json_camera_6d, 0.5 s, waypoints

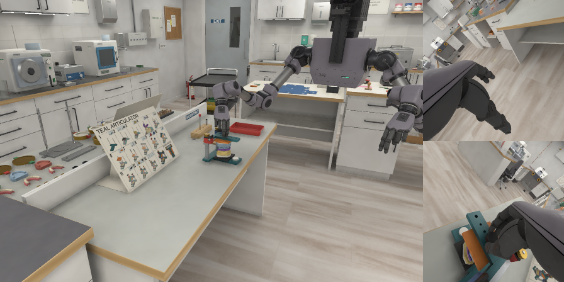R 69 -42 1446, 0 93 37, 5 37 -93, 22, tips 14 28 124, 22 64 125, 5 65 125, -11 40 64, -27 38 58. L 710 18 1132, 0 93 37, 75 -24 61, 96, tips 15 10 124, 26 -103 125, 5 -104 125, -11 -40 66, -27 -37 59. Base. Camera 650, 0 -93 -37
{"right": {"position": [0.069, -0.042, 1.446], "rotation": [0.999, -0.021, 0.045, 0.050, 0.365, -0.929], "gripper": 0.022, "thumb": [0.014, 0.028, 0.124], "index": [0.022, 0.064, 0.125], "middle": [0.005, 0.065, 0.125], "ring": [-0.011, 0.040, 0.064], "little": [-0.027, 0.038, 0.058]}, "left": {"position": [0.710, 0.018, 1.132], "rotation": [-0.656, -0.281, 0.701, 0.755, -0.240, 0.610], "gripper": 0.096, "thumb": [0.015, 0.010, 0.124], "index": [0.026, -0.103, 0.125], "middle": [0.005, -0.104, 0.125], "ring": [-0.011, -0.040, 0.066], "little": [-0.027, -0.037, 0.059]}, "base": [0.000, 0.000, 0.000]}

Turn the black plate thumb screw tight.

{"right": {"position": [0.069, -0.041, 1.444], "rotation": [0.471, 0.322, -0.821, -0.882, 0.158, -0.445], "gripper": 0.006, "thumb": [0.016, 0.041, 0.120], "index": [0.021, 0.057, 0.123], "middle": [0.005, 0.057, 0.123], "ring": [-0.011, 0.040, 0.059], "little": [-0.027, 0.038, 0.054]}, "left": {"position": [0.710, 0.018, 1.132], "rotation": [-0.656, -0.281, 0.701, 0.755, -0.239, 0.611], "gripper": 0.096, "thumb": [0.015, 0.010, 0.124], "index": [0.026, -0.103, 0.125], "middle": [0.005, -0.105, 0.125], "ring": [-0.011, -0.040, 0.066], "little": [-0.027, -0.038, 0.059]}, "base": [0.000, 0.000, 0.000]}
